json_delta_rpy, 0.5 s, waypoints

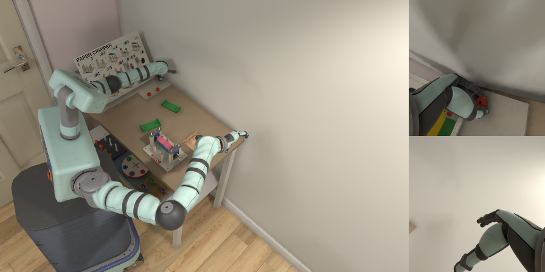R 648 -238 313, 47 7 -88, 87 13 48, 81, tips 13 -10 103, 18 89 104, 3 90 105. L 630 540 20, 0 0 -100, -20 -98 0, 17, tips 12 -23 105, 20 -53 106, 6 -53 105. Base. Camera 81 -863 1363, 34 52 -78, 89 -45 9

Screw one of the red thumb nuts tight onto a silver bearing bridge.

{"right": {"position": {"x": 0.0, "y": -0.1, "z": 0.0}, "index": {"index_x": 0.0, "index_y": -0.1, "index_z": 0.0}}, "left": {"position": {"x": -0.4, "y": 0.0, "z": 0.2}, "grip": 0.02, "thumb": {"thumb_x": 0.9, "thumb_y": -9.4, "thumb_z": -2.1}, "index": {"index_x": -0.9, "index_y": 6.6, "index_z": -1.7}, "middle": {"middle_x": -0.5, "middle_y": 3.3, "middle_z": -1.4}}, "base": {"forward": -0.1, "left": -0.1, "turn_left": 0.0}}
